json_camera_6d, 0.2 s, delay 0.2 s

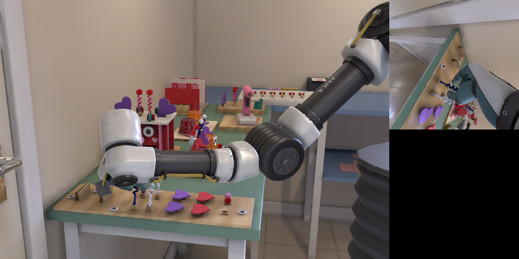R -136 130 943, 47 54 70, -85 7 52, 12, tips 15 28 125, 15 66 126, 6 44 74, -10 40 66, -21 39 59. Base. Camera 434, 0 -96 -27
{"arm": {"position": [-0.136, 0.130, 0.943], "rotation": [-0.229, 0.839, -0.494, -0.854, 0.070, 0.515], "gripper": 0.012, "thumb": [0.015, 0.028, 0.125], "index": [0.015, 0.066, 0.126], "middle": [0.006, 0.044, 0.074], "ring": [-0.010, 0.040, 0.066], "little": [-0.021, 0.039, 0.059]}, "base": [0.000, 0.000, 0.000]}

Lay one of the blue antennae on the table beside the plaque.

{"arm": {"position": [-0.136, 0.131, 0.944], "rotation": [-0.229, 0.839, -0.493, -0.854, 0.070, 0.516], "gripper": 0.004, "thumb": [0.015, 0.034, 0.125], "index": [0.015, 0.060, 0.126], "middle": [0.006, 0.044, 0.074], "ring": [-0.010, 0.040, 0.066], "little": [-0.021, 0.039, 0.059]}, "base": [0.000, 0.000, 0.000]}
